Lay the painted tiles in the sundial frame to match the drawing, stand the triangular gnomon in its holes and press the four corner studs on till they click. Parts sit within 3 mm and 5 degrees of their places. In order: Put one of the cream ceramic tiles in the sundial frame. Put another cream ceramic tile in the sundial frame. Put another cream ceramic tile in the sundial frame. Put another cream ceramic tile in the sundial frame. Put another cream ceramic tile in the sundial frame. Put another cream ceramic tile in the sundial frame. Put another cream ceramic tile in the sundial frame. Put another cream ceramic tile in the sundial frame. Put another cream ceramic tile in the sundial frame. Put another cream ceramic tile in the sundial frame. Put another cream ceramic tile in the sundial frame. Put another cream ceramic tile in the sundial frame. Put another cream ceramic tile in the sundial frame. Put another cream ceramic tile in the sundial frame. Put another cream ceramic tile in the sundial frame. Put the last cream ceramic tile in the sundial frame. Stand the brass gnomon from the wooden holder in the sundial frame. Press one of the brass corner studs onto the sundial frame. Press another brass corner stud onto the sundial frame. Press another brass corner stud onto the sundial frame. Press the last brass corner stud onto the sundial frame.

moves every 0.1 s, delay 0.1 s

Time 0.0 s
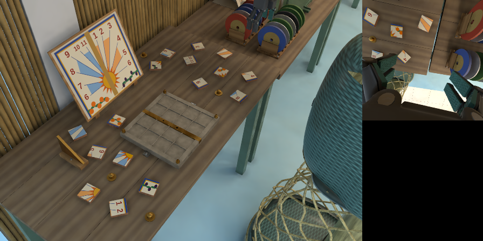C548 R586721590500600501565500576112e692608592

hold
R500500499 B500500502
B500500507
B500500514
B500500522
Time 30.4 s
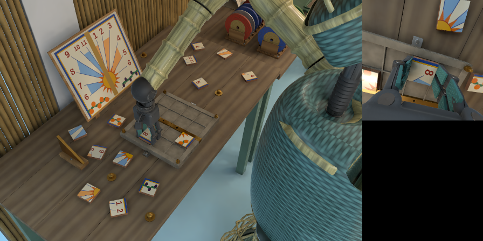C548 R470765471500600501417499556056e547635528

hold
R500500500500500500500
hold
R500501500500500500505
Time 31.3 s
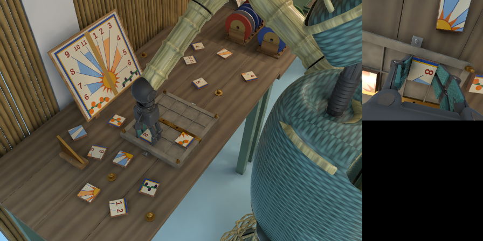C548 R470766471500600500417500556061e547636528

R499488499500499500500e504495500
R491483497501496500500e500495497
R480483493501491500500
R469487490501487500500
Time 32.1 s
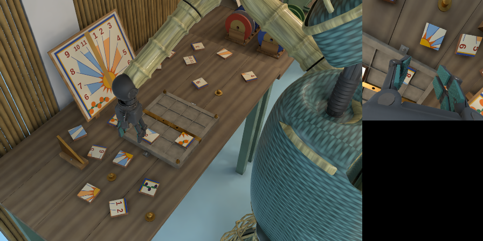C548 R454757465499600503406499533064e540639523

R461500493501482501500
R462500498502482501500
R462500502502482501500e482520488
R462501507502482501500e484521490
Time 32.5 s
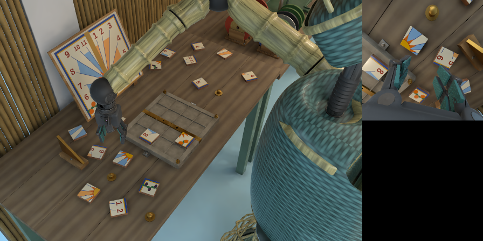C548 R437757462498600504400498506064e530647516

R463501512502483501500e486521491
R464500515502483501500e486520490
R464500518502482501500e487520490
R464502521503482501500e488521490
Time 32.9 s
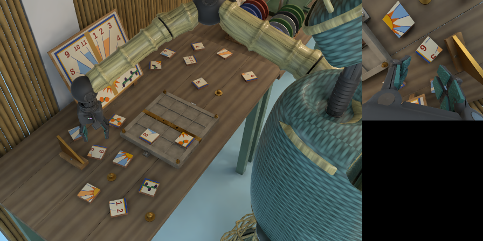C548 R420758466497600506402499479064e523657512

R466505523503483501500
R467509523502484500500
R471514520502485500500
R481518513502490501500
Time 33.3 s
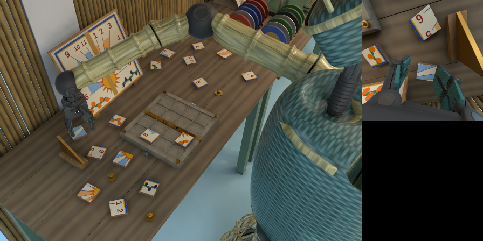C548 R405759475496600508411500454064e517668506

R490517507502495501500
R496510503
hold
R500500501500500501500
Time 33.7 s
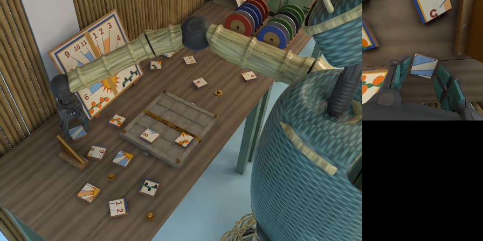C548 R399766479495600509416501445064e514675502

hold
R501501500500500500497e502503503
R501508498
R500514498500499500500
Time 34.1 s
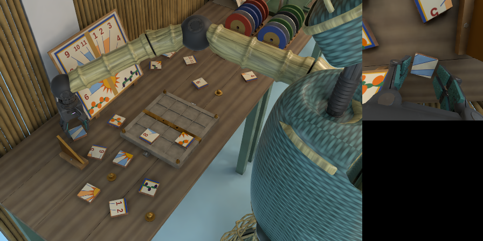C548 R399766479495599509417500445061e514675503

R500511499
R500504500
R501501500
R501500499500500500492
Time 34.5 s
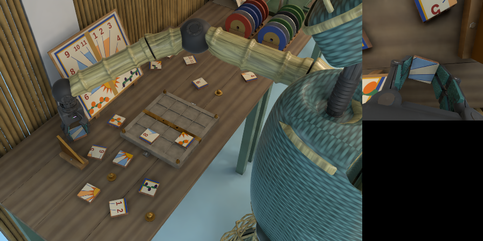C548 R399770479495599509417501444061e514677502

R500500500
hold
hold
hold
hold
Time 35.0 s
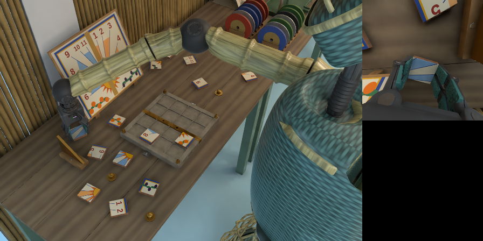C548 R399771479495599509417501444056e514677502

R500494500
R501487499
R505477498500502500500
R512471495500505500500e510477510
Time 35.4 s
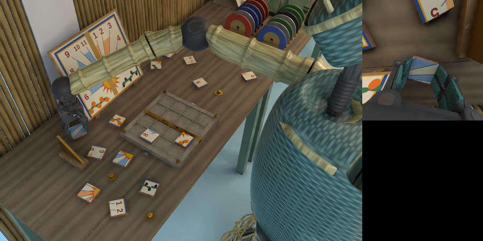C548 R400767479495599509417501445056e514676503

R524473491500510500500e515472516
R536479487499515500500e518468519
R541487485499517499500e520469518
R543493485499518499500e517473515
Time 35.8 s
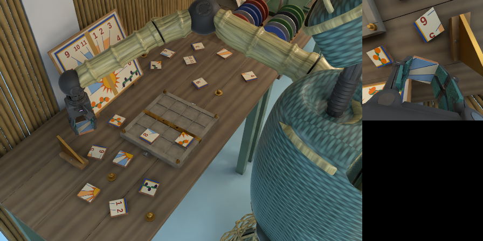C548 R412757474495599509408499460056e520663509

R543498486499518499500e517476514
R543500488499518499500
R543499492499518499500
R542499496499518499500
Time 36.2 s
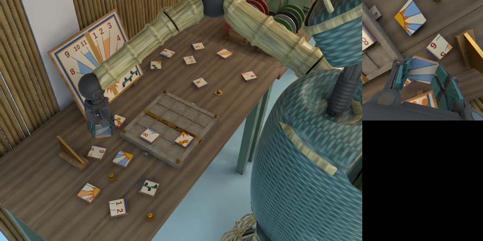C548 R431756469497600510401499486056e528651515

R542500500499518499500e519482514
R542500504499518498500e520485515
R541500510499518499500e522483515
R541500513500518499500e524482515
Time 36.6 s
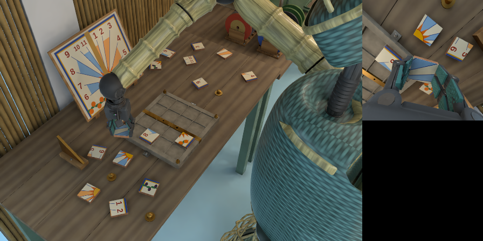C548 R449756470501600509401499513056e537642521

R542500516500518499500e525483515
R541501519500518499500e525484514
R540502521501518499500e526485515
R538504519501517499500
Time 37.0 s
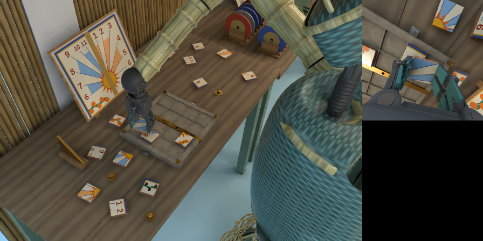C548 R467756477503600509408499539056e548634527

R531508515500514499500
R523513511500510499500
R512514507
R503512502e497507502
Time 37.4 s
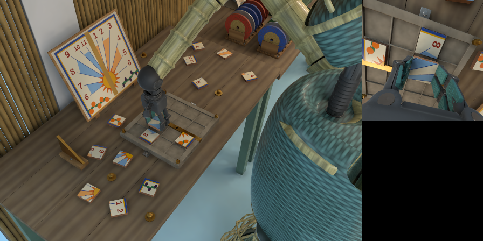C548 R479761483505600508417500556056e555630532

R500506500e497506501
hold
hold
R500502499500501500500
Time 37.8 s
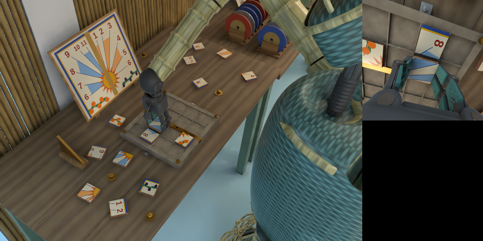C548 R479763484505599508417500556056e555632532

R500505499
R500506499
R500505500
hold
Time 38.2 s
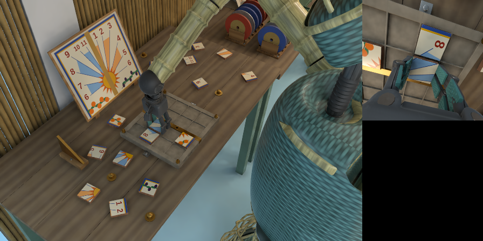C548 R479765483506599508417500556056e554633532

hold
hold
R500500500500500500510
R500500500500500500505
hold
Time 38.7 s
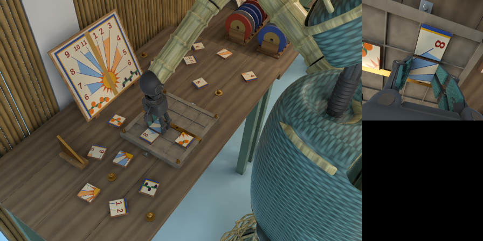C548 R479765483505600508417500556060e554633532

hold
R500496499
R500490499
R495486494500496500500
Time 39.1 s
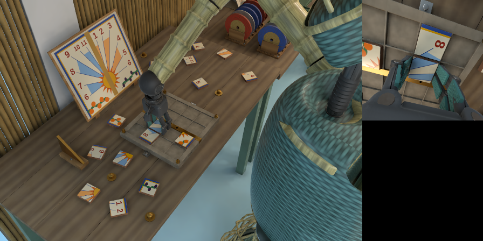C548 R479765483505600508417500556061e554633532

R487486484499489499500e494501496
R478488472498482499503e484508492
R470493463498476499500e475513486
R466496458498472499504e470517482
